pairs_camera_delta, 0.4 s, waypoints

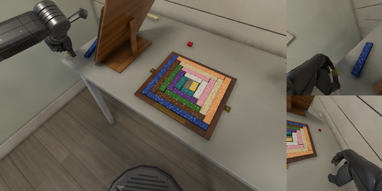R 444 -81 385, 2 54 84, -7 -84 54, 34, tips 15 22 124, 24 71 126, 7 71 125, -10 40 66, -22 39 59. L -322 -184 604, 2 54 84, 72 58 -39, 9, tips 18 -29 107, 18 -62 108, 6 -43 73, -10 -40 65, -21 -39 59. Base. Head 6 47. Camera 1241, -2 -54 -84

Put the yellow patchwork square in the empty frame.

R: position x=-1 y=+1 z=-2 thumb thumb_x=+0 thumb_y=+0 thumb_z=+0 middle middle_x=+0 middle_y=-1 middle_z=+0 little little_x=+0 little_y=+0 little_z=+0 | L: position x=+22 y=+52 z=-72 rotation rx=+0.3 ry=+15.0 rz=+23.3 grip=-9 thumb thumb_x=+0 thumb_y=-6 thumb_z=-3 index index_x=+1 index_y=+8 index_z=-3 middle middle_x=+0 middle_y=+0 middle_z=-4 ring ring_x=+0 ring_y=+0 ring_z=-4 little little_x=+1 little_y=-1 little_z=-5 | base forward=+0 left=+0 turn_left=+0.0
